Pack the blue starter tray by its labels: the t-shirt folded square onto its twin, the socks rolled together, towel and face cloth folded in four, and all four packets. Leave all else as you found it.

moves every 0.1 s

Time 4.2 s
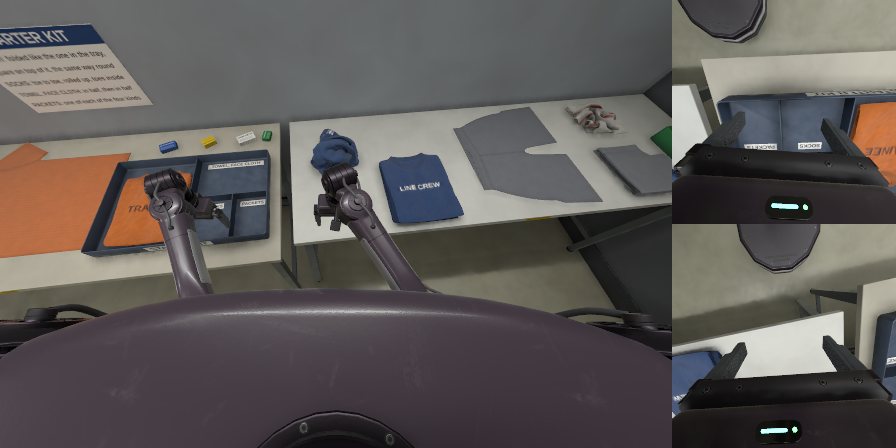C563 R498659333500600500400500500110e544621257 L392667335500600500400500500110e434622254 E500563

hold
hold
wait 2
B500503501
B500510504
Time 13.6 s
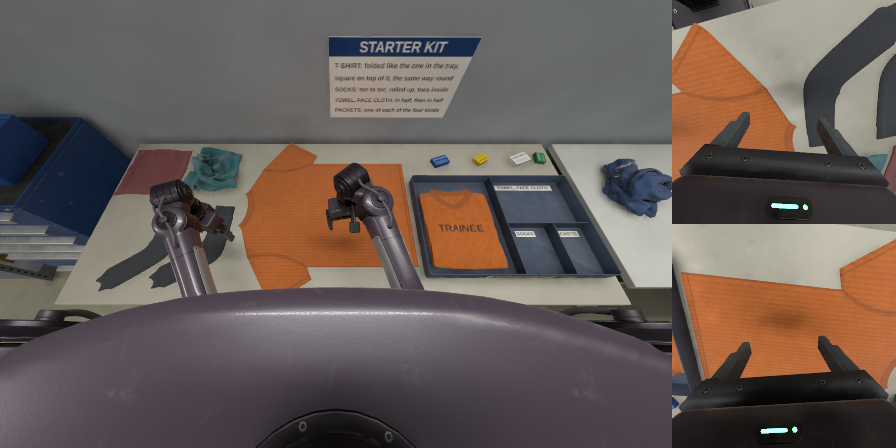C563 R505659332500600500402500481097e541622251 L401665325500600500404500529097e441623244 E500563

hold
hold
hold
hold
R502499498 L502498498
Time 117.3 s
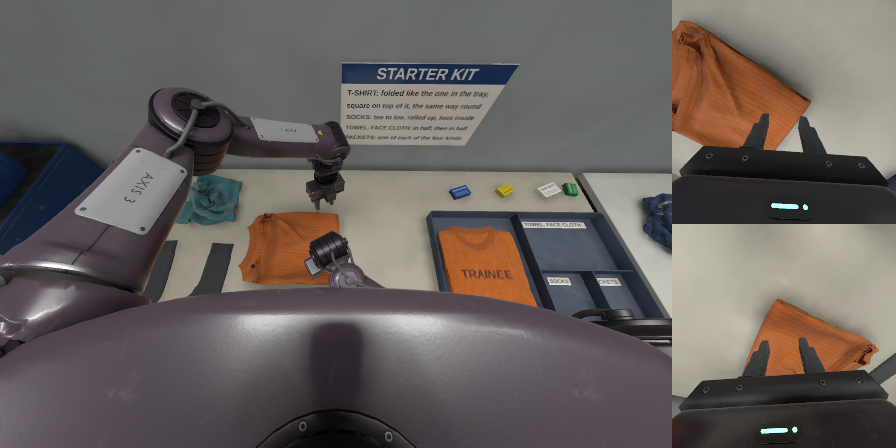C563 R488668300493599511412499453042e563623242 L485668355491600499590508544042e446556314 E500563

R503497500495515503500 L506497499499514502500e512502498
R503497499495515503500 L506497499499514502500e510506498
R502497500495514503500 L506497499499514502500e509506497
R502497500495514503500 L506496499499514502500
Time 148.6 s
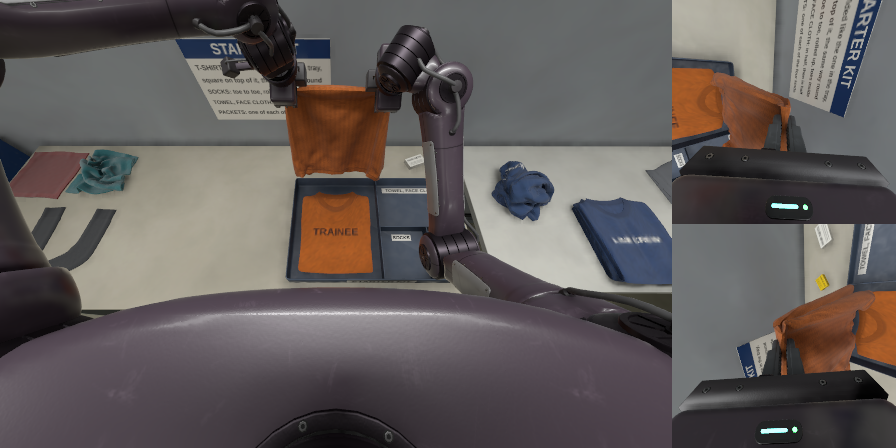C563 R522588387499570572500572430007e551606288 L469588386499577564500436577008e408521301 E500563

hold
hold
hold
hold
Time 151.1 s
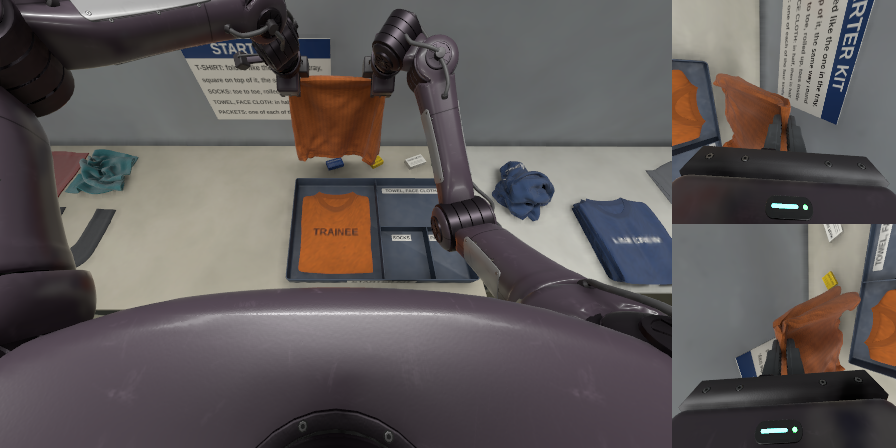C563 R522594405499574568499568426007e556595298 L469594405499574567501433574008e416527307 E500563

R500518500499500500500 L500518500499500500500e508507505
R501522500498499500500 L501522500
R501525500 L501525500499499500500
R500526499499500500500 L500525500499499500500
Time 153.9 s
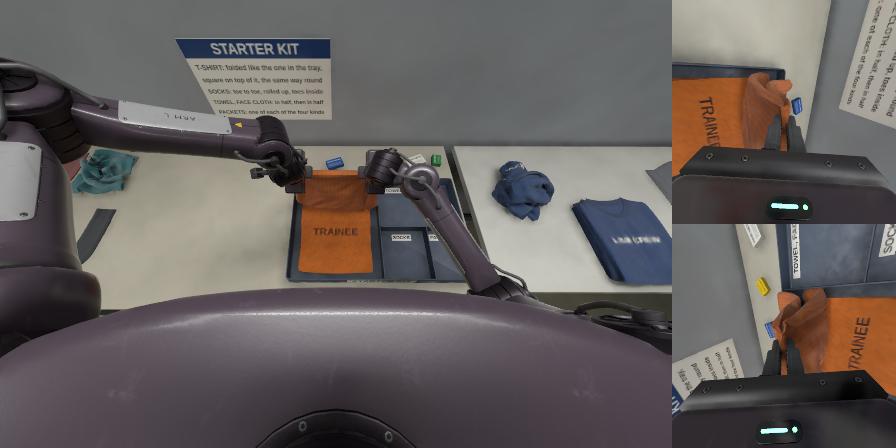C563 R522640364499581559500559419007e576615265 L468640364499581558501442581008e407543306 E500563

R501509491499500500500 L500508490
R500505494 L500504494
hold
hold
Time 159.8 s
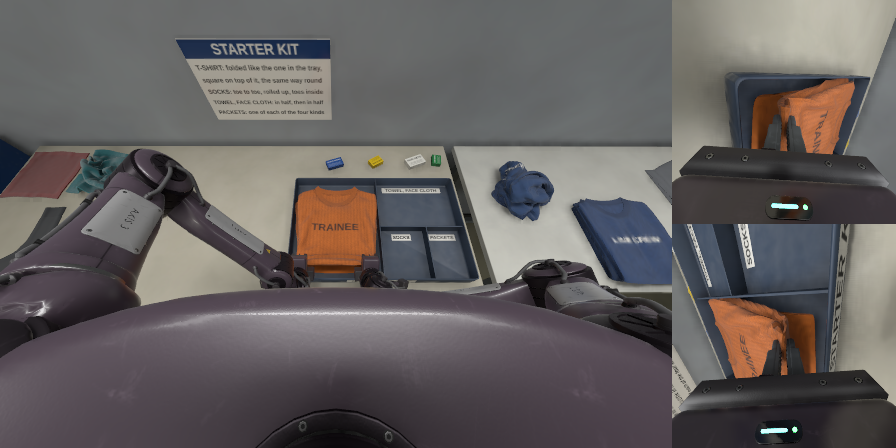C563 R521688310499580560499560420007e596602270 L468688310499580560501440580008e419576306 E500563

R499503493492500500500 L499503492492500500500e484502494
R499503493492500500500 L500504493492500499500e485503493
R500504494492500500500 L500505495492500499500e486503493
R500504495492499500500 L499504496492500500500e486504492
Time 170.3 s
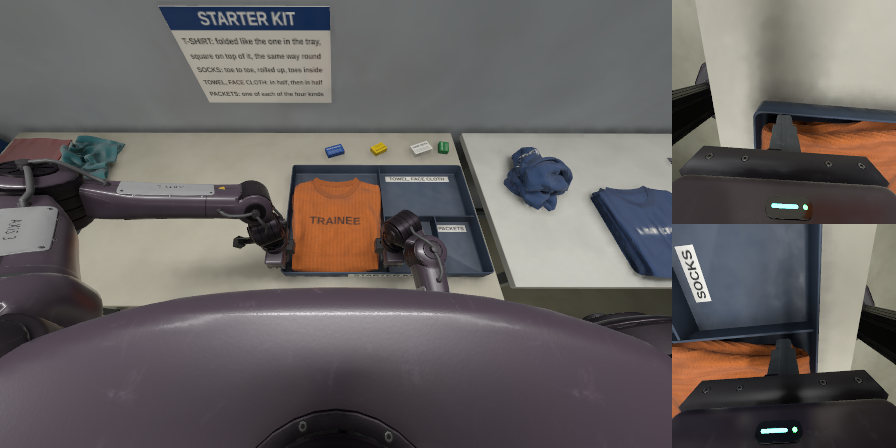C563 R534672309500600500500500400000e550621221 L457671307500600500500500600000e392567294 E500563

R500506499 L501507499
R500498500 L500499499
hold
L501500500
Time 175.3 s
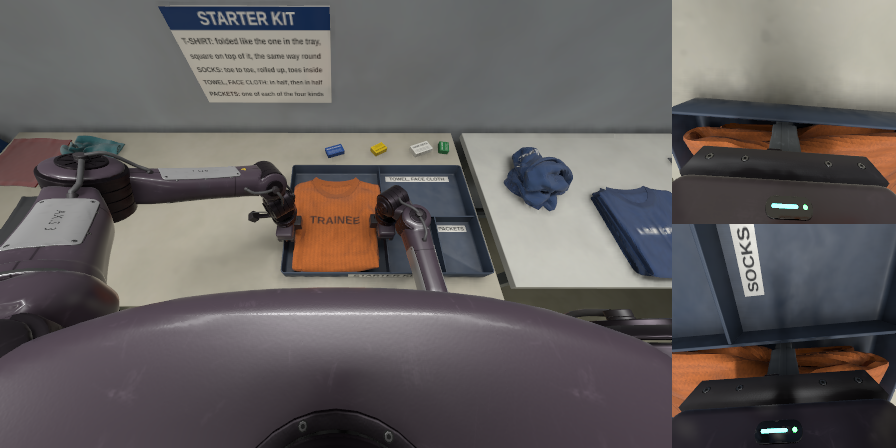C563 R533680333500600500500500400000e551623245 L459680331500600500500500600000e403571301 E500563

R500500515 L501499515
R500500515 L501500515
R500500515 L501500515
R499499515 L501499515
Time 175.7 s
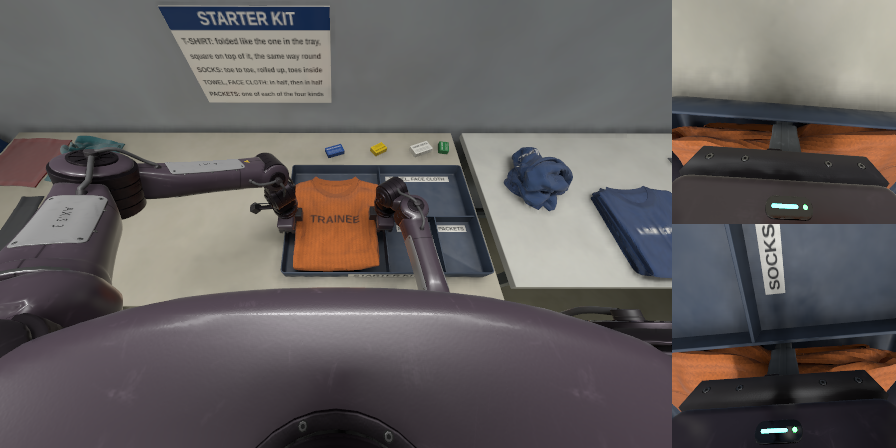C563 R533680339500600500500500400000e551622251 L459680338500600500500500600000e406571302 E500563

R499499515 L501499515
R499499514 L501499515
R500499512 L501500512
R500500508 L501500508
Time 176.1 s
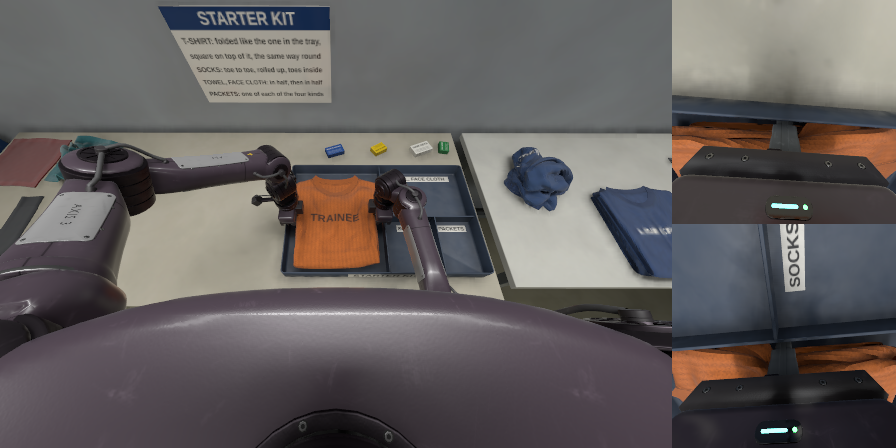C563 R533680345500600500500500400000e550621258 L459680343500600500500500600000e410571304 E500563

R500500503 L501500504
hold
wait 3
R500500499
hold
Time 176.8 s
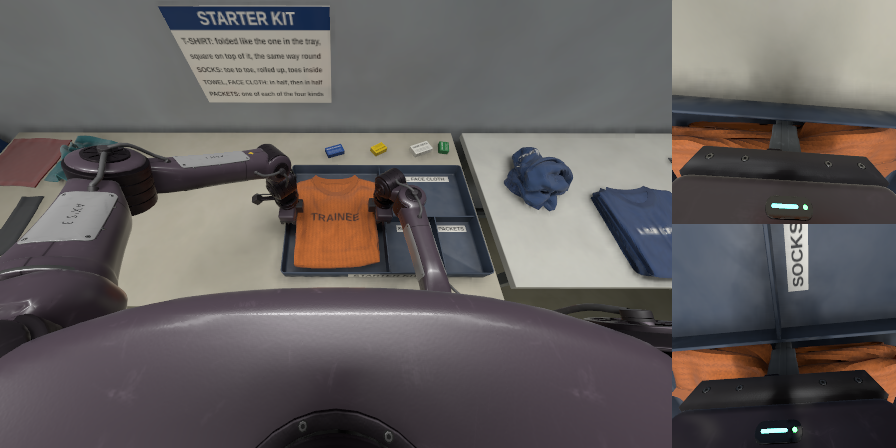C563 R533680346500600500500500400000e551621259 L459680345500600500500500600000e410571304 E500563

hold
hold
hold
hold
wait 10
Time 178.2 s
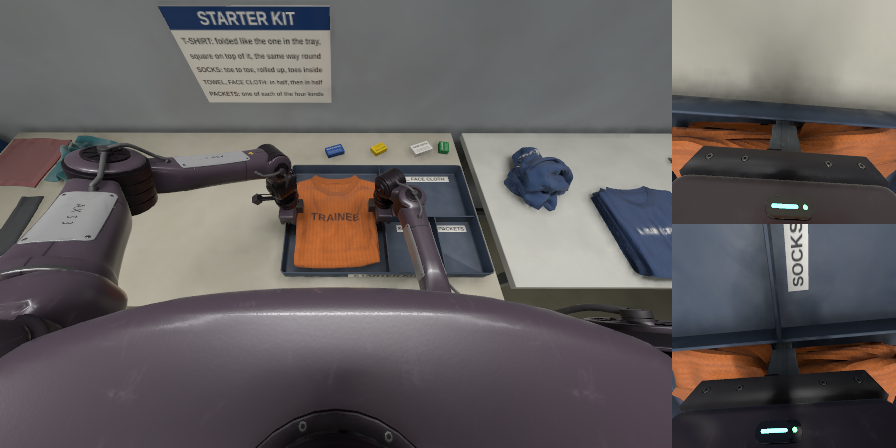C563 R533680346500600500500500400000e551621258 L459680345500600500500500600000e410571304 E500563

R500496499 L501496499
R499493499 L502493499
R497493500 L504493500
R494494501 L507495501
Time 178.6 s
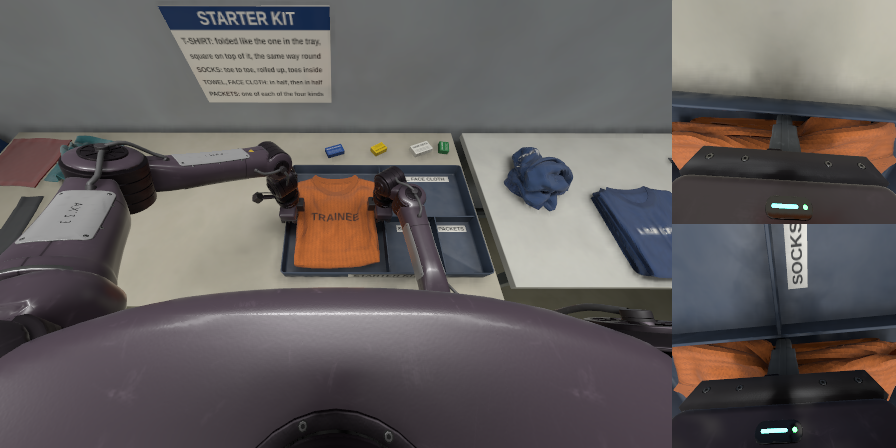C563 R532678346500600500500500400000e550621258 L460678345500600500500500600000e410570305 E500563

R492496502 L509496502e510497505
R493499502 L507498501
R502500499 L498500499
R511501496 L489501496
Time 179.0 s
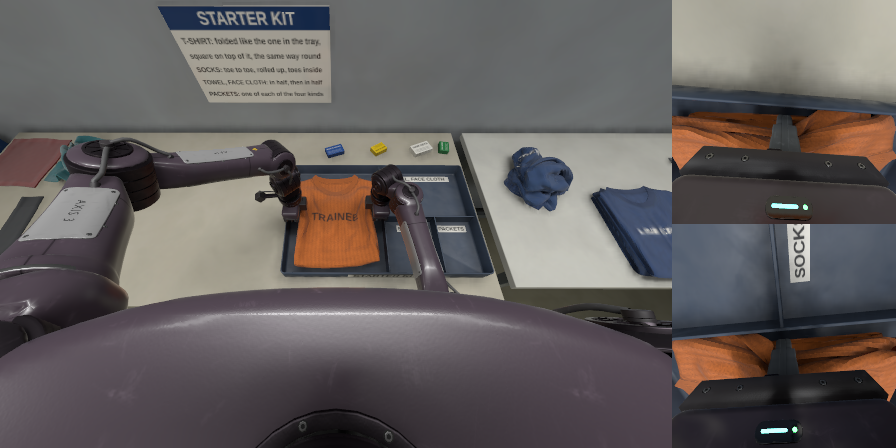C563 R530677347500600500500500400000e549621259 L462677345500600500500500600000e412569305 E500563

R512502496 L488501497
R508502500 L492502499
R504503506 L496503505
R502504512 L499504511
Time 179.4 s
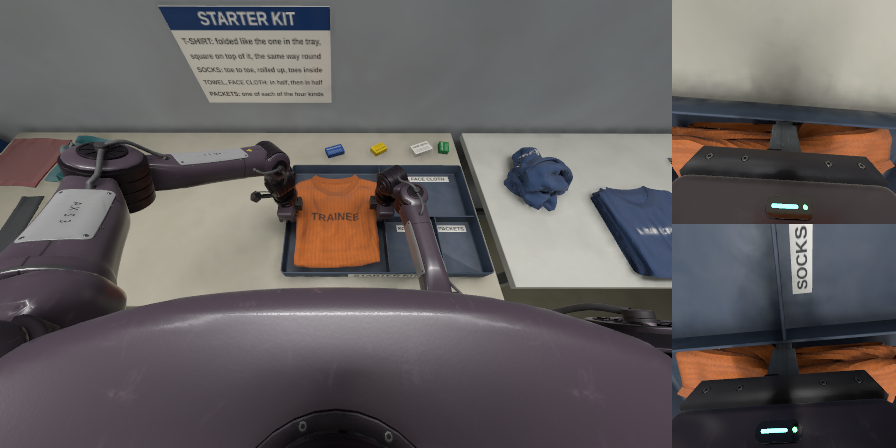C563 R534679348500600500500500400000e550621260 L458679347500600500500500600000e410570305 E500563

R501503514 L501503515
R501500515 L500501515
R500499514 L500499514
R500498513 L501498513
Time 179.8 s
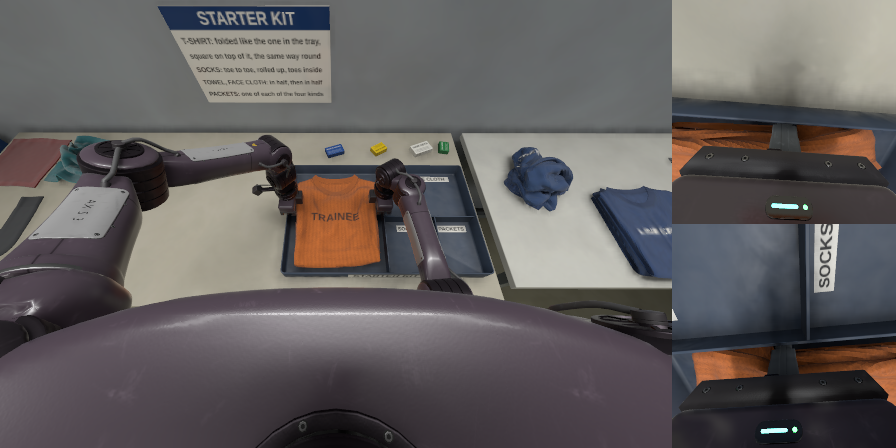C563 R534680355500600500500500400000e551618266 L458679353500600500500500600000e415570306 E500563

R499497509 L502497509
R497496505 L503495505
R493495501 L507494501
R491493499 L509494499
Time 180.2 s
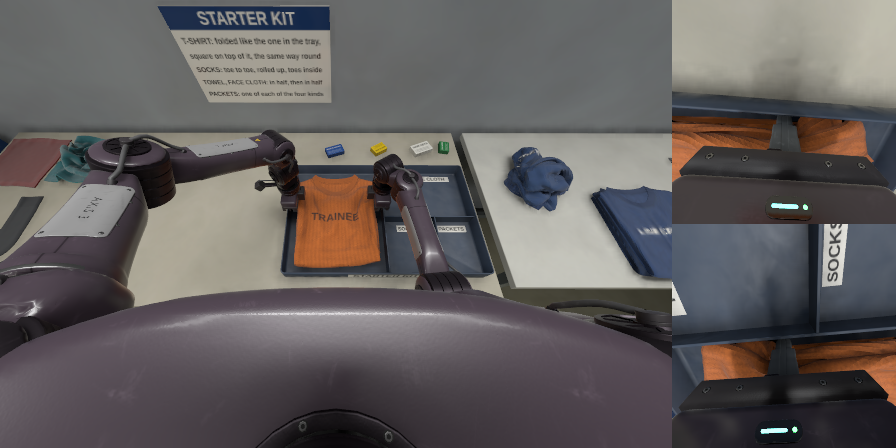C563 R532678357500600500500500400000e550617269 L460678356500600500500500600000e418570307 E500563

R491495499 L509496498
R492498499 L508498499
L505499499
L502499499
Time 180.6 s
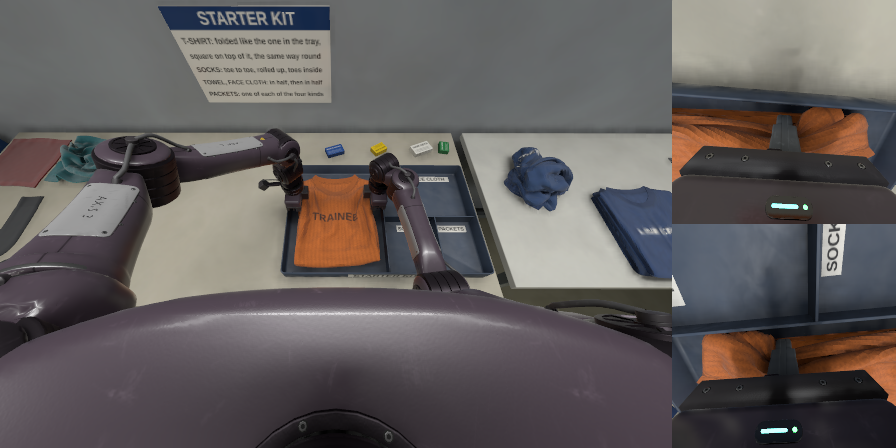C563 R529677357500600500500500400000e549617270 L462677356500600500500500600000e420570308 E500563

hold
hold
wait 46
R504500498 L496499498
R508500497 L492500497
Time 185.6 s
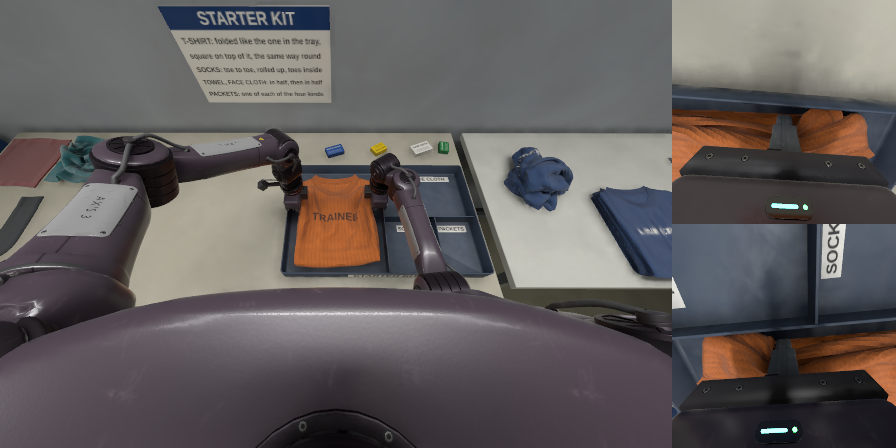C563 R531677357500600500500500400000e549617269 L461677355500600500500500600000e419570308 E500563

R510500497 L490501497
R510501498 L490501497
R508502501 L492502500
R504503505 L497503505
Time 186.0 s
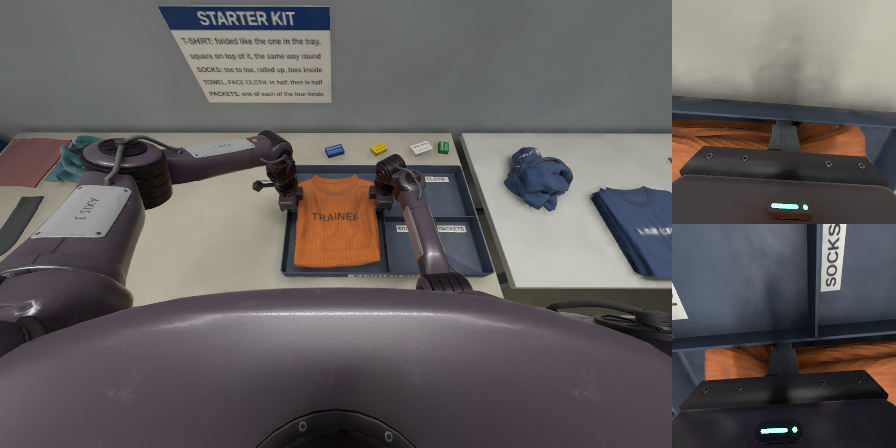C563 R534678357500600500500500400000e551617269 L458678356500600500500500600000e416570307 E500563

R502503510 L500503510
R501503514 L500502514
R501501516 L499501515
R500499515 L500500514
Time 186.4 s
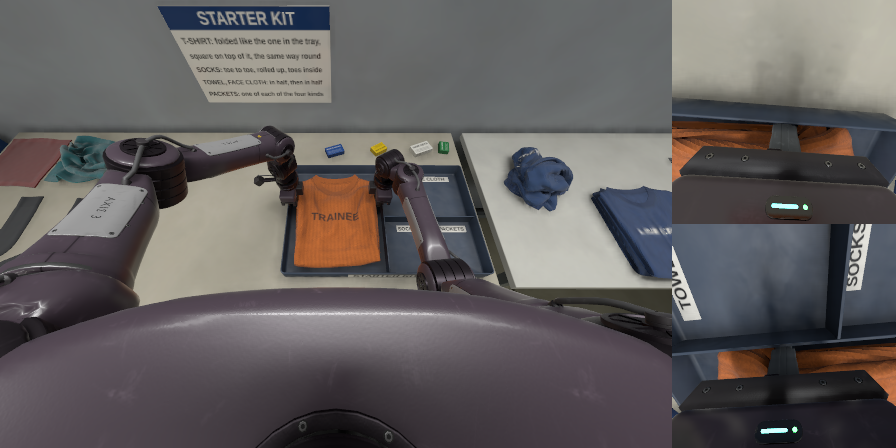C563 R534680364500600500500500400000e551614275 L457679362500600500500500600000e422571308 E500563

R499499513 L501499513
R499498511 L501498512
R497495507 L503495507
R495493503 L505493501
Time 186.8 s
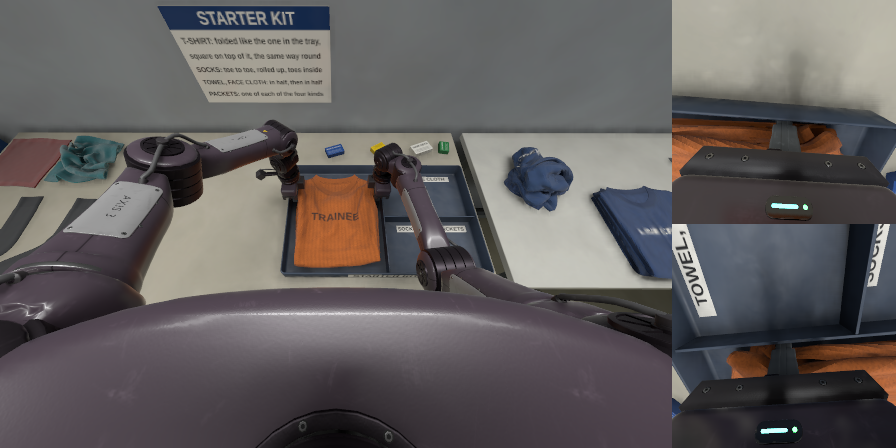C563 R533679368500600500500500400000e551611280 L458678367500600500500500600000e428572309 E500563

R493494499 L508493499
R493495498 L506496498
R501499497 L498499497
R509502497 L490501497
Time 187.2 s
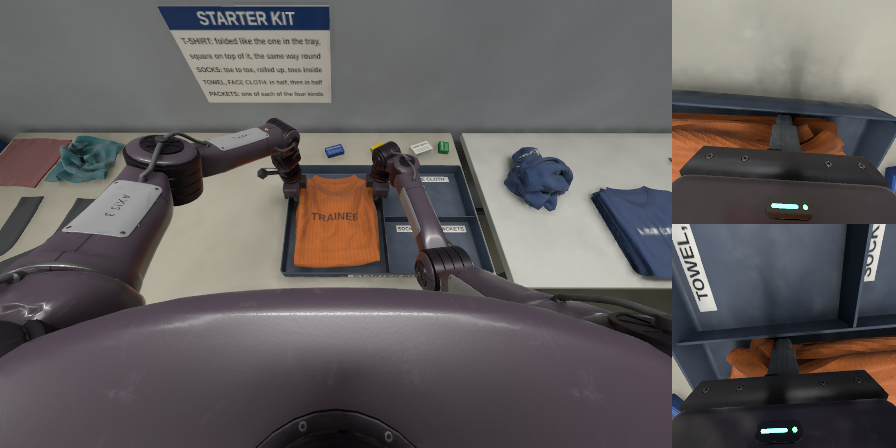C563 R533678368500600500500500400000e550611281 L459678367500600500500500600000e428571310 E500563

R509502501 L491502501
R504501506 L497501506
R501501512 L500501511
R501501516 L499502514
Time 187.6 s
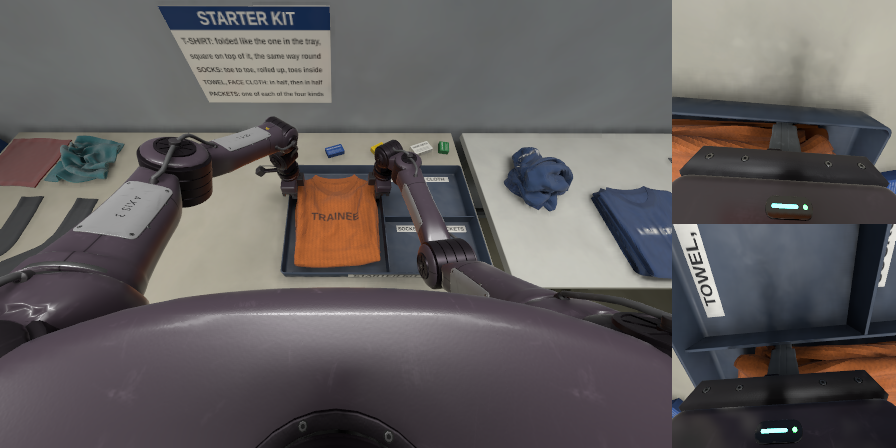C563 R534679371500600500500500400000e551609284 L457679370500600500500500600000e432572310 E500563

R501500516 L498504512499500500500e549511497
R500499513 L500499511500500500500e551513493
R496496506 L506491508e532507495
R493493500 L508490499e510499499
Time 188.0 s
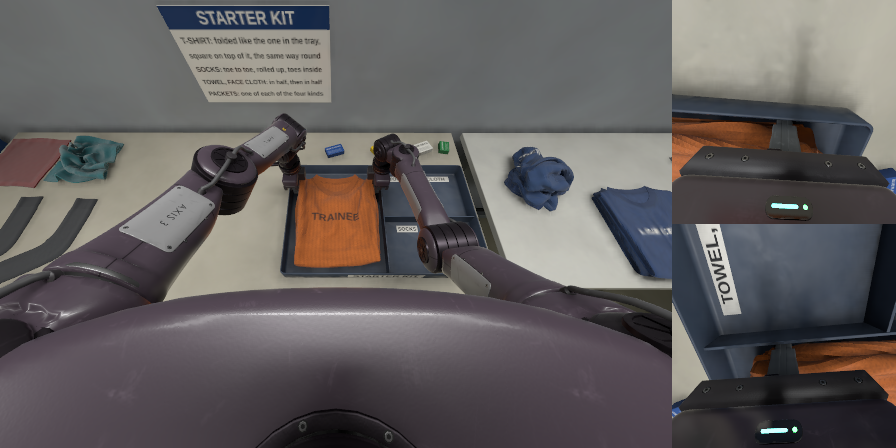C563 R533678377500600500500500400000e550604290 L458678376500600499501501600000e449575308 E500563

R494493496 L504493494e495495502
R496494495 L500494492e488495503
R501494495 L495493492e483494503
R505491496 L493490492e480493503
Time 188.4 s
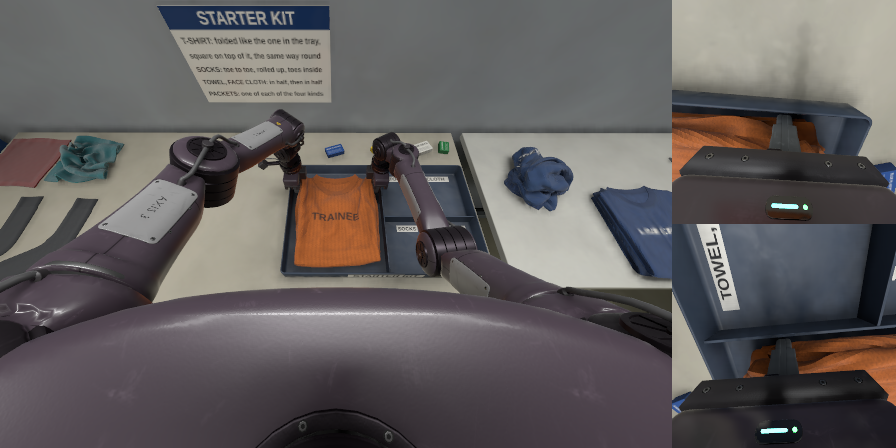C563 R533676376500600500500500400000e550605289 L459676375500600500500500600000e443573310 E500563

R504489496 L494488493
R502488495 L498486494
R500486495 L500485494
R500485496 L500485494
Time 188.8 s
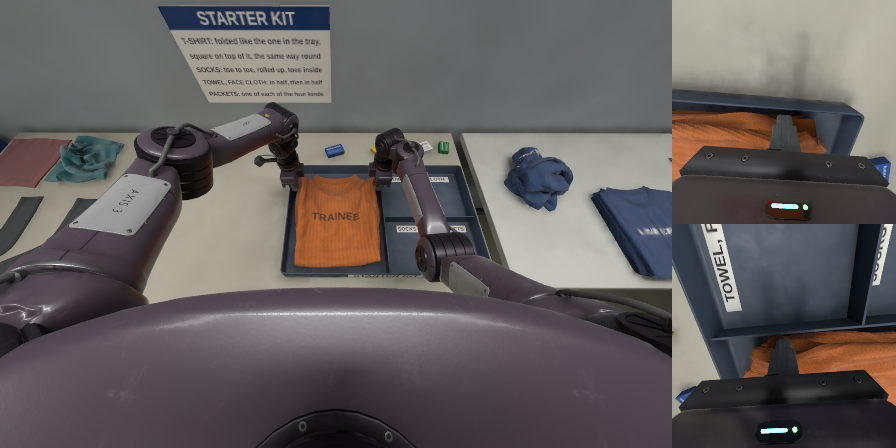C563 R534670375500600500500500400000e550607286 L458671373500600500501500600000e434568311 E500563

R500485496 L499484494
R500485495 L499485494
R500485495 L499485494
R500486495 L500486493
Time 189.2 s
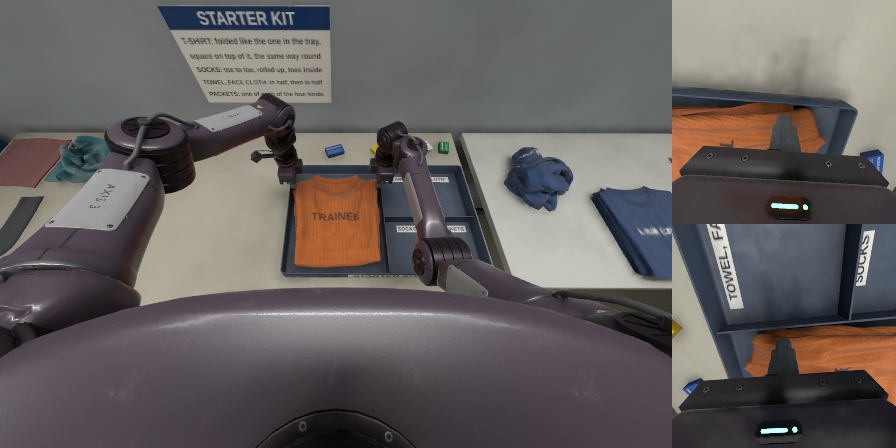C563 R534664373500600500500500400000e549608285 L458664372500600500500500600000e428565311 E500563

R500487494 L500487493
R501488493 L499487493
R501487493 L499487492
R501487493 L498487492
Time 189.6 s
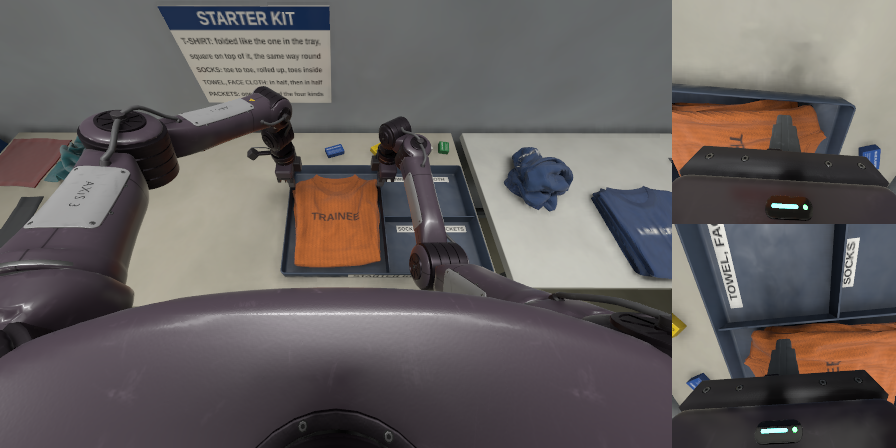C563 R534659371500600500500500400000e547610282 L458659369500600500500500600000e422561311 E500563

R501488492 L498488492
R502489491 L498488491
R502488491 L499488490
R502489491 L499489490
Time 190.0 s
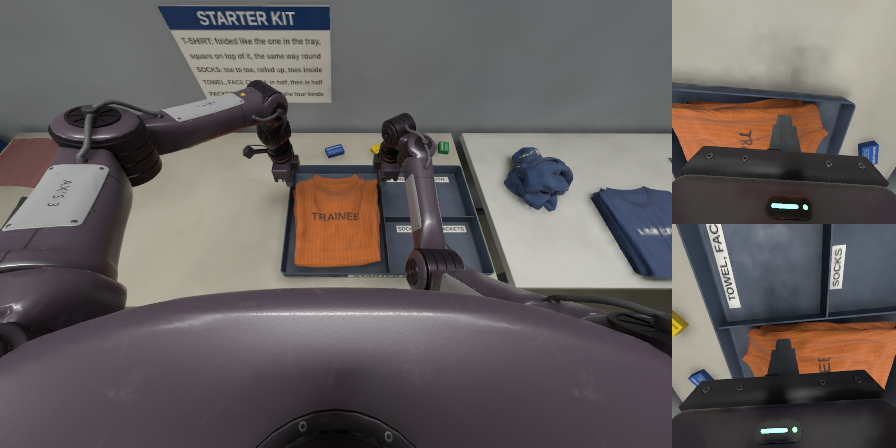C563 R535654367500600500500500400000e545611280 L457654366500600500500500600000e417559310 E500563

R502491492 L498491492
R502493494 L499493494e499492500
R501496496 L500496496
hold
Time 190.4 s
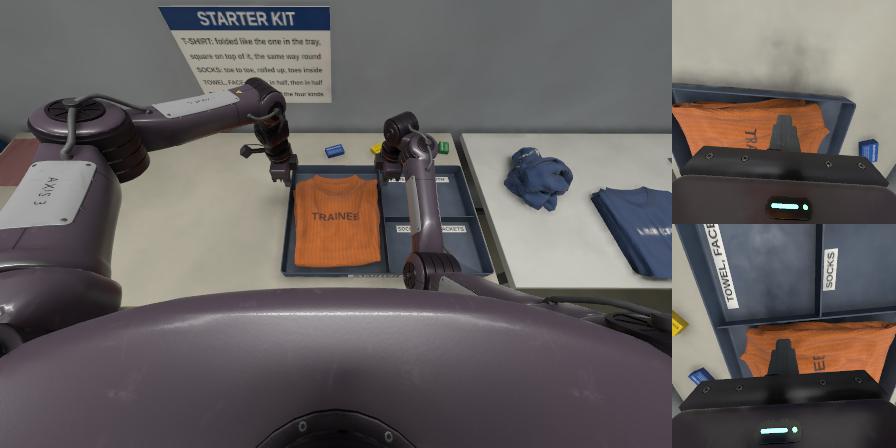C563 R535652366500600500500500400000e544612278 L457652364500600500500500600000e415556309 E500563

hold
hold
B500502500
B500506500
B501510500
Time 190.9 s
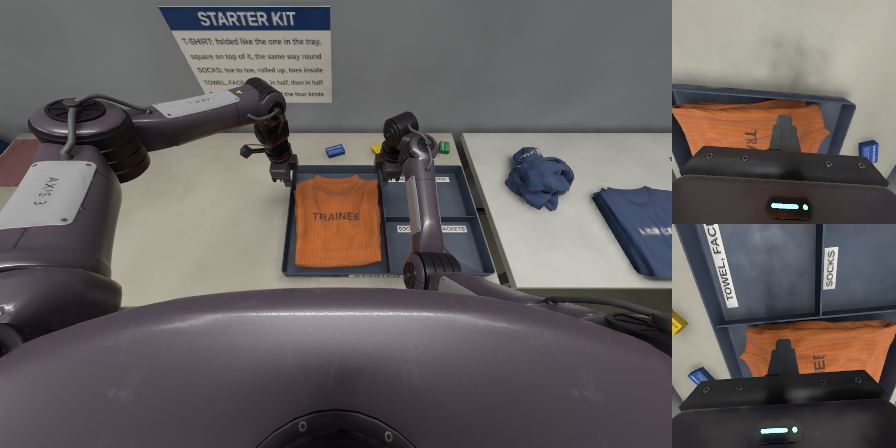C563 R535652366500600500500500400000e543612278 L456652364500600500500500600000e414556309 E500563

B501514500
B501518500
B501522500
B502525500
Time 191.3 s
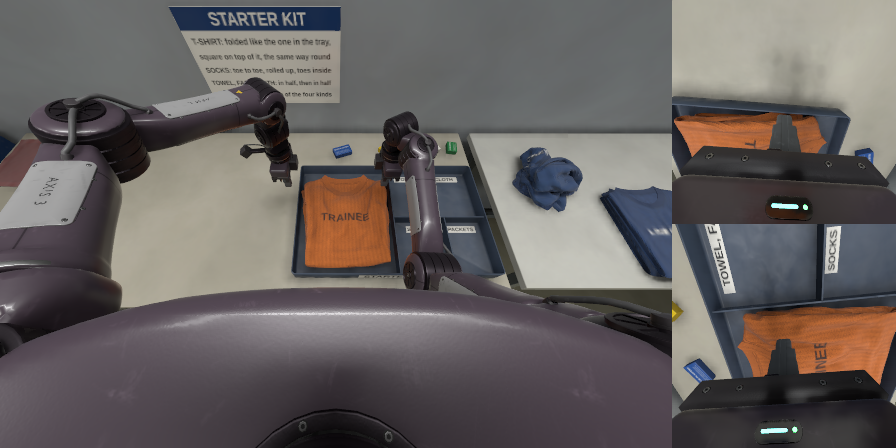C563 R535652366500600500500500400000e545612278 L456652364500600500500500600000e416556309 E500563

B502529501
B502533501
B502536500
B502539500
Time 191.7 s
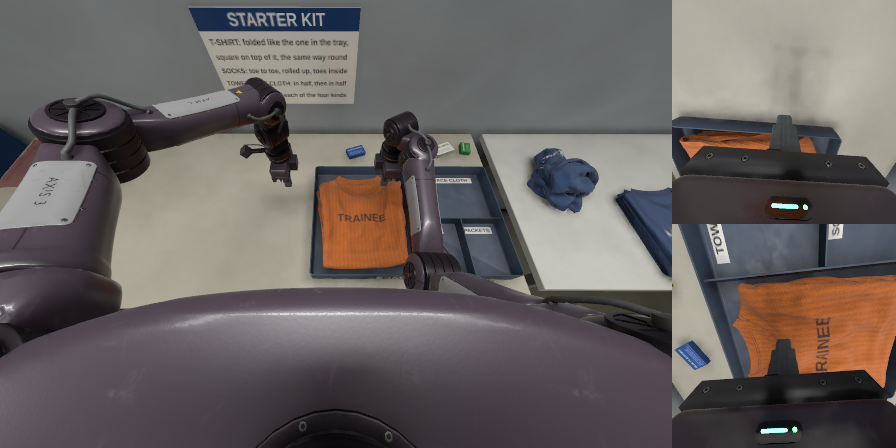C563 R535652366500600500500500400000e546612278 L456652364500600500500500600000e417556309 E500563

B502543500
B503546500
B503548501
B503551501
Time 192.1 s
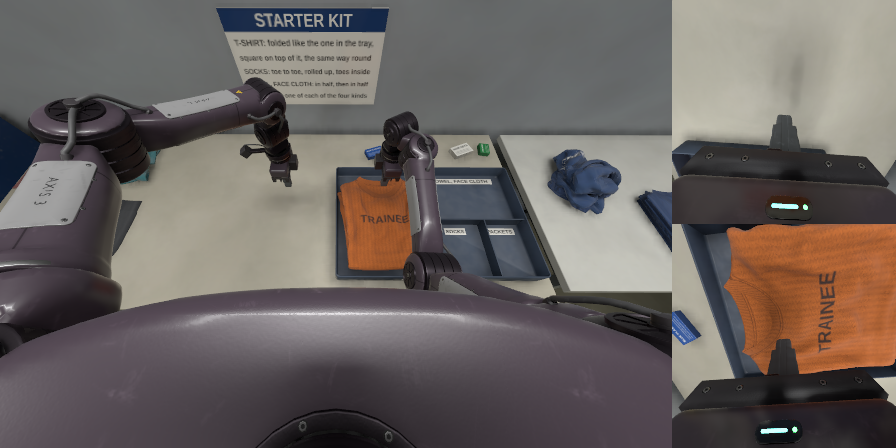C563 R535652366500600500500500400000e544612278 L456652364500600500500500600000e414556309 E500563

B503554500
B504556500
B504558501
B504561501
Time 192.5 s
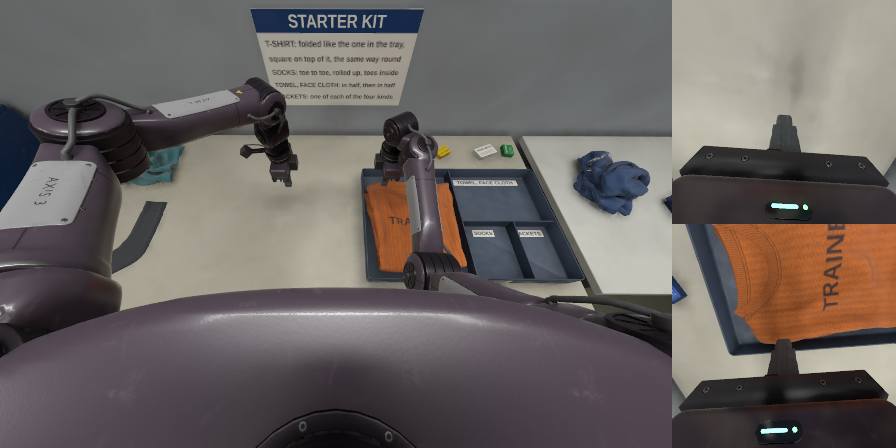C563 R535652366500600500500500400000e547612278 L456652364500600500500500600000e418556309 E500563

B503562500
B503564500
B504565501
B504566501
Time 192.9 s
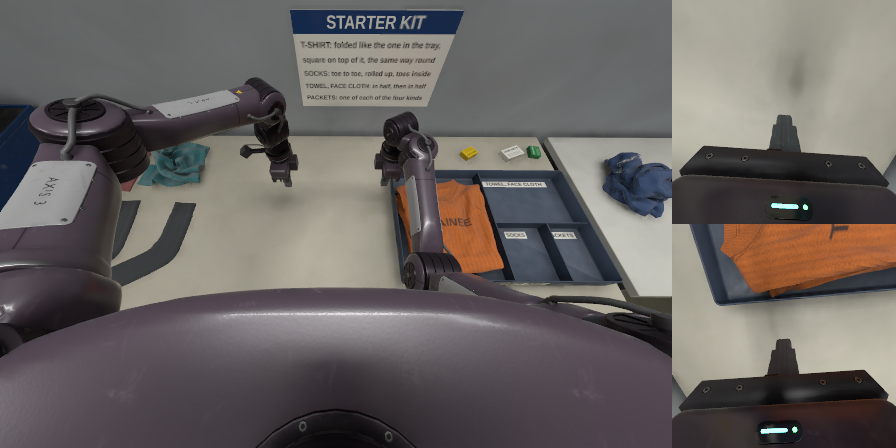C563 R535652366500600500500500400000e544612278 L457652364500600500500500600000e415556309 E500563

B504566500
B504567500
B504568501
B504568501
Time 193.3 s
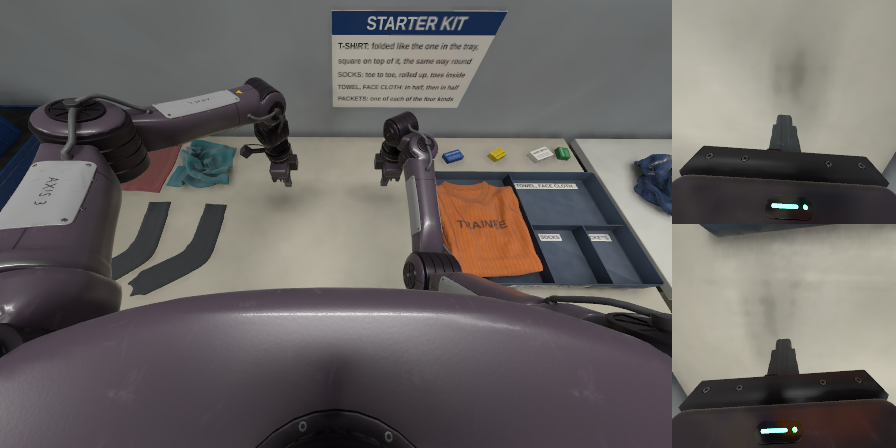C563 R535652366500600500500500400000e548612278 L457652364500600500500500600000e418556309 E500563

L499499498 B504567500
B504567500
B504567501
B504566501
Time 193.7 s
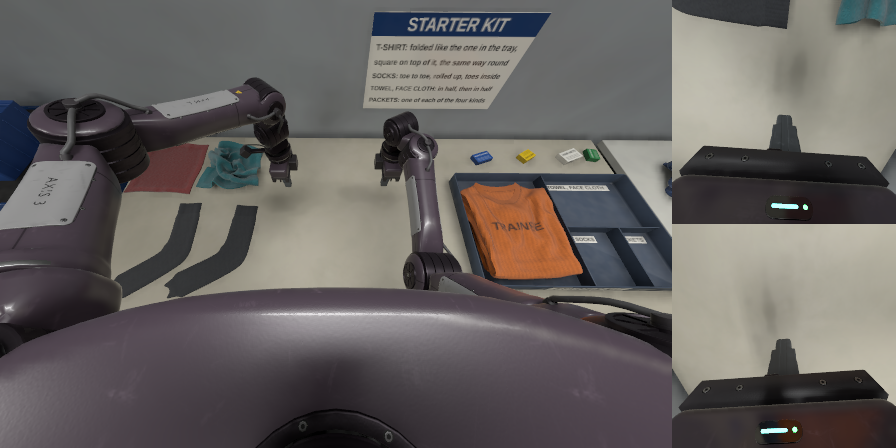C563 R535652366500600500500500400000e548612278 L456652364500600500500500600000e418556309 E500563

B504564500
B504563500
B504561501
B504560501
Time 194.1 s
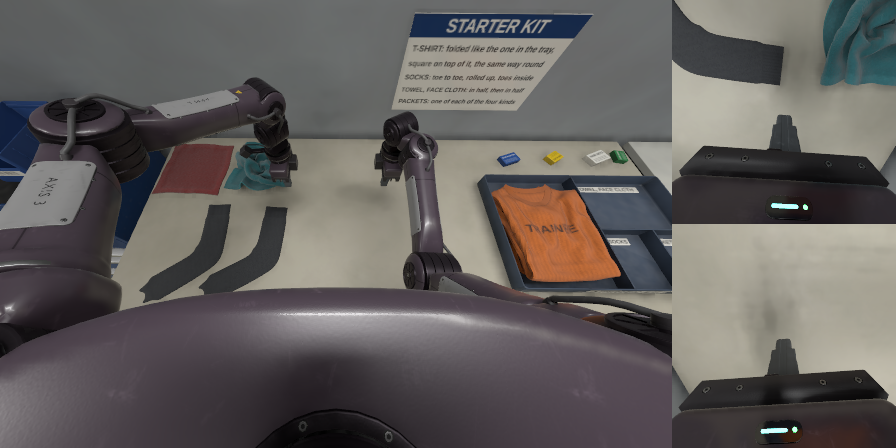C563 R535652366500600500500500400000e548612278 L457652364500600500500500600000e418556309 E500563

B503558500
B503556500
B503553501
B503550501
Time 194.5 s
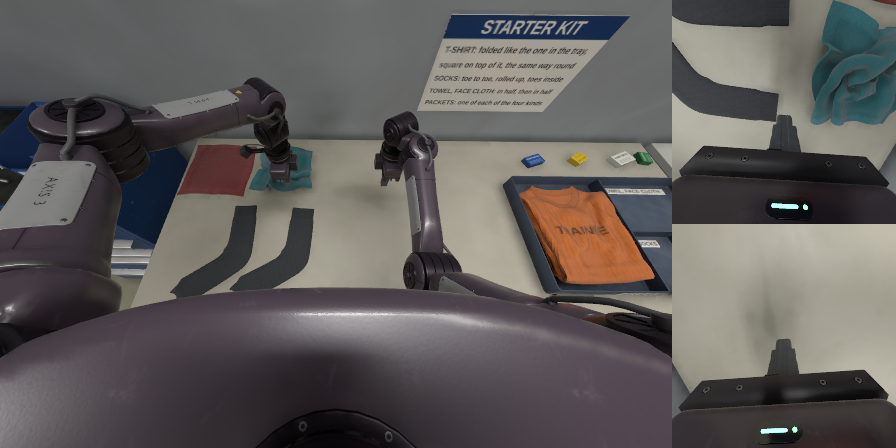C563 R535652366500600500500500400000e547612278 L457652364500600500500500600000e418556309 E500563

B503548500
B503545500
B503542500
B502538500
